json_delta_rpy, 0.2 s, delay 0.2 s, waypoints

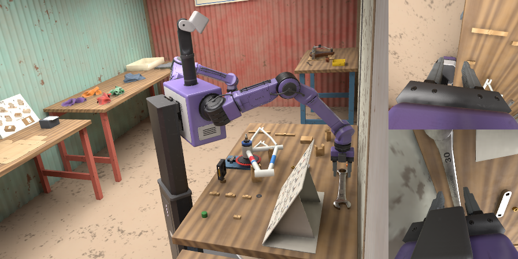R 551 -432 78, 0 0 -100, -72 70 0, 48. L 470 419 172, 0 0 -100, 65 -76 0, 44. Base. Camera -534 -1578 933, 32 88 -35, 92 -38 -13

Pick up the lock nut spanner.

{"right": {"position": {"x": 0.4, "y": -0.5, "z": -56.8}, "rotation": {"roll": 0.0, "pitch": -0.1, "yaw": 0.0}}, "left": {"position": {"x": 0.2, "y": 0.3, "z": 0.0}, "rotation": {"roll": -0.2, "pitch": 0.0, "yaw": 0.5}}, "base": {"forward": -0.1, "left": 0.0, "turn_left": 0.0}}
